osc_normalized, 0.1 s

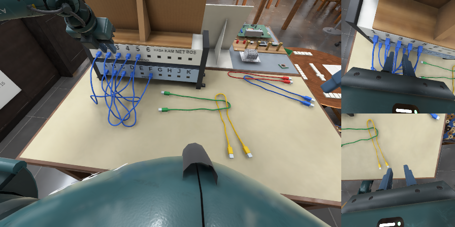R 379 -299 262, 17 3 -98, 18 -98 0, 31. L 552 287 204, 54 1 -84, 1 -100 0, 23. Base. Head 8 52. Camera 104 11 464, 61 9 -79, 14 -99 0

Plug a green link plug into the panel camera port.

[0.000, 0.000, 0.000, 0.000, 0.000, 0.000, 0.44, 0.000, 0.000, 0.000, 0.000, 0.000, 0.000, 0.58, -0.014, -0.042, 0.000, 0.000, 0.000]
